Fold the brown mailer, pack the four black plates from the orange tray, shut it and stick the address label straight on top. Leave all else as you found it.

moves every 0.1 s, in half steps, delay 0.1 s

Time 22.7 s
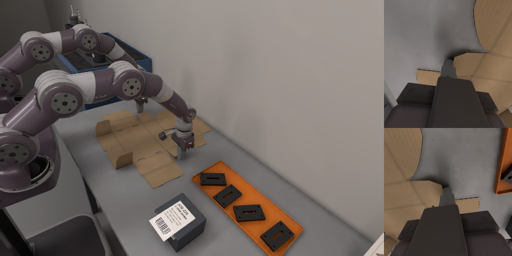C536 R502668426499600500559501419000e457567394 L444668505500600500559500419000e401565473

R490470510 L508470488
R487470515 L509470484
R484472520 L512472479
R481476525 L517476474
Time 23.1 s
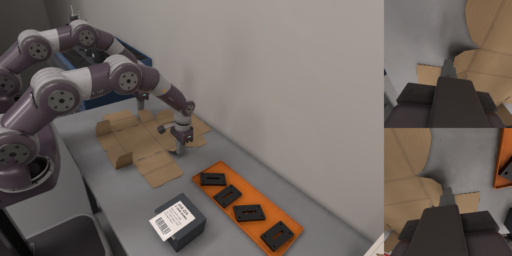C536 R500661428500600500559500419000e455563394 L445661502500600500559500419000e401561471

R476482530 L521482467
R471488535 L526488461
R468494540 L530494459
R468496542 L531496456
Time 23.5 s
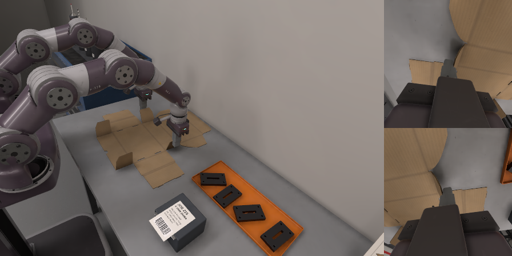C536 R495658435499600500559501419000e452561397 L450658495500600500559500419000e403559467

R469500538 L526502459500500498500
R472506533 L523506464
R476514530 L519514467
R477520528500500500500 L518520469
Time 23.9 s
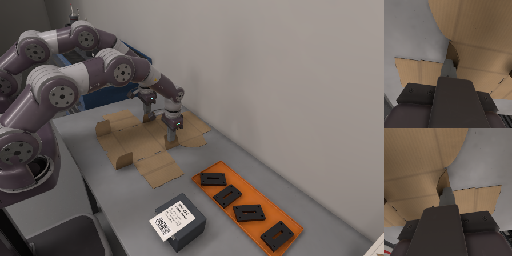C536 R489659444499600500559501419000e448562402 L456659487500600500559500419000e406559462

R482524522 L517524474
R485526518 L514524480
R488524511 L509524486
R491522506 L504522491
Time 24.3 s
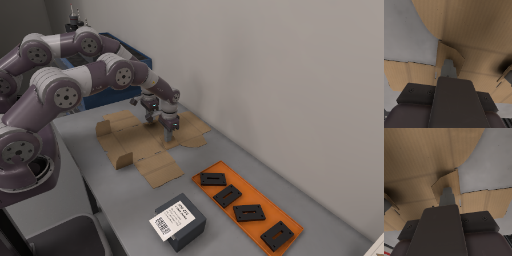C536 R485664449499600500559500419000e447567405 L460664482500600500559500419000e409564459

R495512503 L501512494
R498500498 L498500498
R504478491 L492478508
R509464484 L487464513
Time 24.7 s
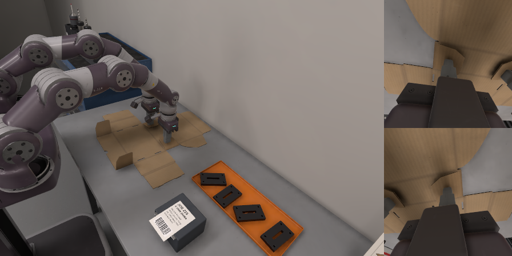C536 R485666449499600500559500419000e447569406 L460666481500600500559500419000e410566459

R508472488 L490472510
hold
R500498498
hold
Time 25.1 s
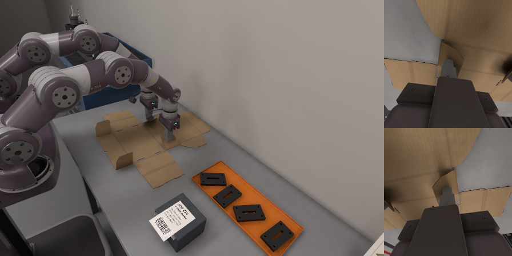C536 R486662447499600500559501419000e447565405 L459662483501600500559500419000e408562460

L498498498
hold
R505490487 L490490508
R519474465 L474474528
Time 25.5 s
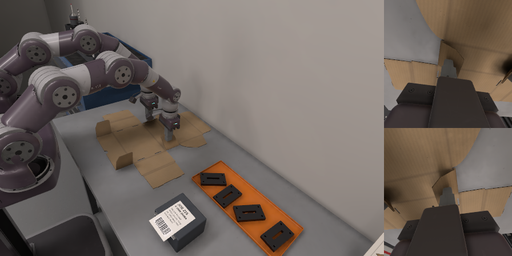C536 R486661447499600500559501419000e447565404 L459661484501600500559500419000e408562460

R526466443 L452466541
R524470423 L433470548
R518480408 L418480547
R513490401 L409490543
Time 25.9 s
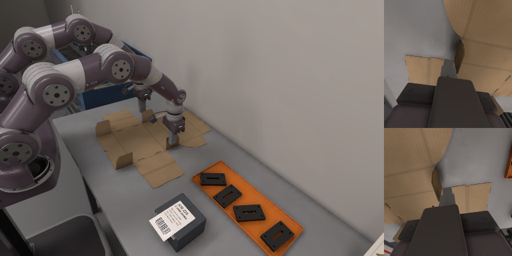C536 R492656433500600501559501419000e449558397 L447655493501600500559499419000e402555464

R508498398 L404498540
R506504396 L402504540
R504510399 L403510536
R502518399 L405518533
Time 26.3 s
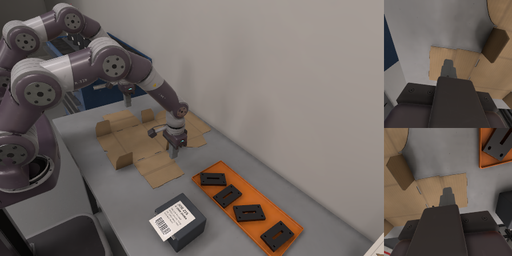C536 R494656410500600501559501419000e451550385 L426656502501600499559499419000e391548470

R501526412 L416528527
R499534431 L433536521
R497538451 L454538514
R498538474 L475536506
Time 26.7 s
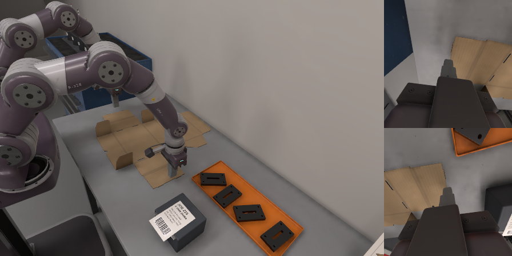C536 R494662393499600501559501419000e454550376 L410662508501600499559499419000e383548476

R498530490 L488532501
R499522496 L496522501
R498516498 L498516498
R498510498 L498510498
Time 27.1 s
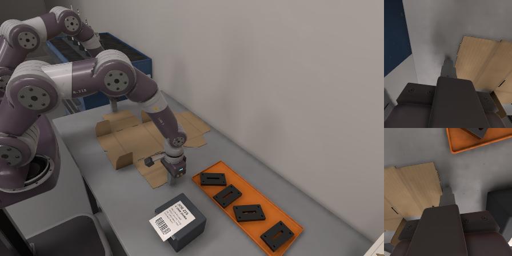C536 R494669391499600500559501419000e456554375 L408669508501600499559499419000e383553479

R500506498 L500506498
hold
hold
R497502503 L501502496
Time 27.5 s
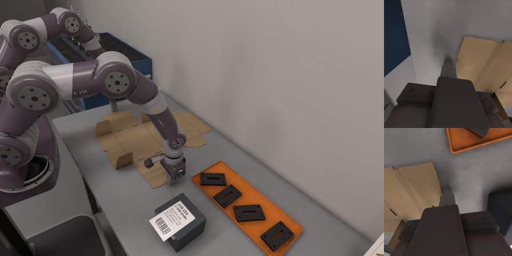C536 R494670391500600500559500419000e457555375 L408670508501600500559499419000e384554479

R492500510 L508502488
R488500513 L509502486
R495500505 L503502493500500500500
hold
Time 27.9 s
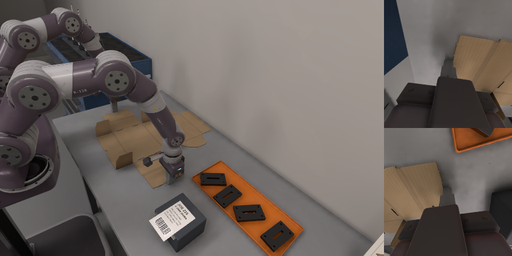C536 R493670393500600500559500419000e456555376 L409670507500600500559500419000e385554479

hold
R498500500 L501502496
R498500502
R497500503 L503502493
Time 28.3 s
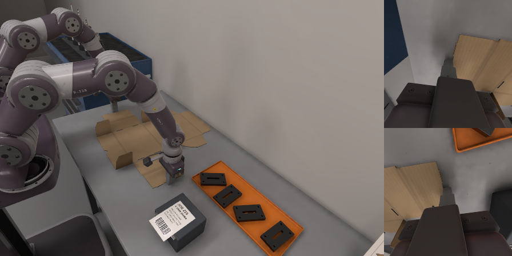C536 R493670393500600500559500419000e456555376 L409670507500600500559500419000e385554478

hold
hold
hold
R495492505 L502492491
R493482508 L504482491498500498500
